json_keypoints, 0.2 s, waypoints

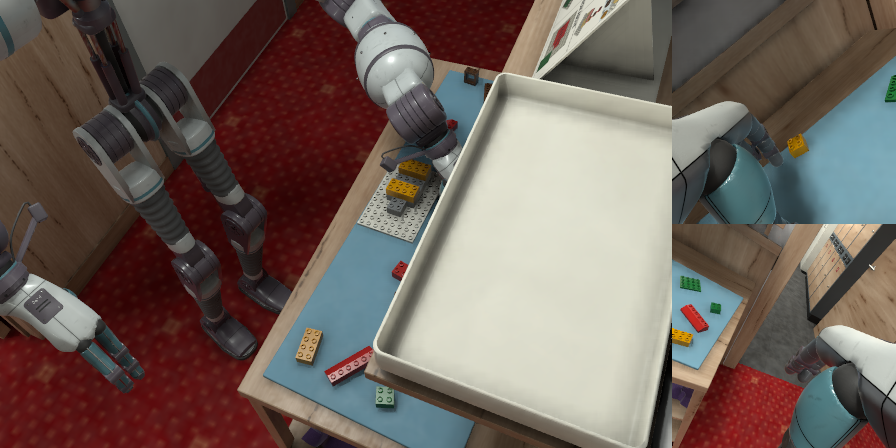R 428 -435 249, 1 0 -100, 100 1 1, 119, tips 21 -14 152, 30 130 154, 6 130 155. L 715 186 82, 12 2 -99, -99 1 -12, 49, tips 21 -10 153, 22 -105 154, 9 -55 92. Base. Camera 1047 -470 1096, -44 40 -80, 78 62 -12
{"right": {"points": [427.1, -435.9, 368.6, 358.3, -436.3, 248.1, 497.3, -434.7, 249.0], "thumb": [21.3, -13.5, 151.9], "index": [29.9, 129.6, 153.6], "middle": [5.8, 130.3, 154.5]}, "left": {"points": [700.6, 183.6, 201.2, 680.8, 186.5, 77.9, 749.4, 186.1, 86.3], "thumb": [20.9, -10.1, 153.0], "index": [21.8, -104.7, 154.2], "middle": [8.7, -54.6, 92.4]}, "base": [0.0, 0.0, 0.000]}

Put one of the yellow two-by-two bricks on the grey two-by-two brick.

{"right": {"points": [427.2, -436.2, 368.4, 358.5, -436.4, 247.9, 497.4, -434.7, 248.9], "thumb": [21.3, -13.4, 152.0], "index": [30.0, 129.5, 153.6]}, "left": {"points": [744.7, 181.1, 193.5, 730.5, 185.4, 69.5, 798.6, 181.4, 80.9], "thumb": [21.0, -9.7, 153.0], "index": [21.8, -104.9, 154.2], "middle": [8.7, -54.8, 92.7]}}
